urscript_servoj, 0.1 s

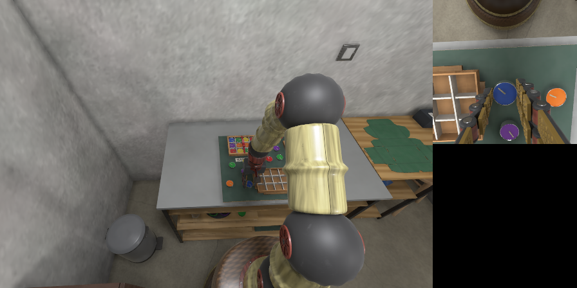R joints 19 10 41 107 1 22 -4, 440 -138 73, 0 0 -100, 27 96 0, 35. Torso joints 236. Base. Camera 47 168 943, 60 -20 -77, -31 -95 0
servoj([0.3310, 0.1670, 0.7140, 1.8712, 0.0145, 0.3909, -0.0708])
rq_move(187)
set_torso([0.236])
set_base([0.000, 0.000, 0.0000])

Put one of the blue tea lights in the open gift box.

servoj([0.3903, 0.2290, 0.6815, 1.7845, 0.0057, 0.4454, -0.1230])
rq_move(193)
set_base([0.000, 0.000, 0.0001])
